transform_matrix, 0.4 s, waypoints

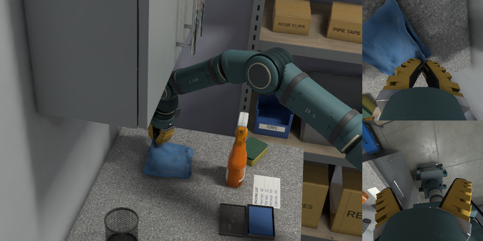R 459 75 248, 0 0 -100, 0 -100 0, 87. L 320 802 57, 5 15 -99, 50 85 15, 1. Camera -905 384 1058, 78 22 -59, 31 -95 5
right matrix: 1.000 0.000 0.000 0.459 0.000 -1.000 0.000 0.075 0.000 0.000 -1.000 0.248; gripper: 0.087
left matrix: -0.864 0.501 0.053 0.320 0.503 0.852 0.146 0.802 0.027 0.153 -0.988 0.057; gripper: 0.001

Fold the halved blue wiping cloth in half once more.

left matrix: -0.732 0.681 0.031 0.293 0.671 0.712 0.207 0.796 0.119 0.172 -0.978 0.079
